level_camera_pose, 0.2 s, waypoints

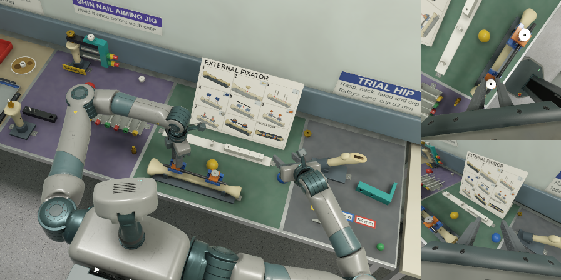R 350 1404 871, -16 64 75, 98 1 20, 58. L -37 1495 899, -2 100 -2, 40 -1 -92, 27. Base. Camera 1635, 5 83 55, 100 -6 0
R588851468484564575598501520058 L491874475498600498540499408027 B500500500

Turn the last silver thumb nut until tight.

R587851468 L491874475498600499488498401000
